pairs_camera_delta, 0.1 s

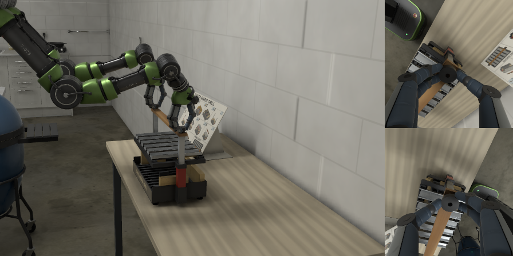R -37 -3 1588, -3 96 26, -74 15 -66, 23, tips 0 -20 144, 12 19 146, -12 22 146. L -163 -105 1947, -3 97 26, 64 -18 74, 24, tips 0 21 144, 12 -20 146, -12 -21 146. Base. Camera 728, 2 -96 -26

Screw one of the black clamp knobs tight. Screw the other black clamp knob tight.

R: position x=+1 y=-2 z=+1 rotation rx=+0.1 ry=+3.9 rz=+0.4 grip=-13 thumb thumb_x=+0 thumb_y=+1 thumb_z=+0 index index_x=+0 index_y=-1 index_z=-1 middle middle_x=+0 middle_y=-1 middle_z=+0 | L: position x=+0 y=-1 z=+0 rotation rx=+0.3 ry=+3.4 rz=+0.5 grip=-13 thumb thumb_x=+0 thumb_y=-1 thumb_z=-1 index index_x=+0 index_y=+1 index_z=-1 middle middle_x=+0 middle_y=+1 middle_z=+0 | base forward=+0 left=+0 turn_left=+0.0
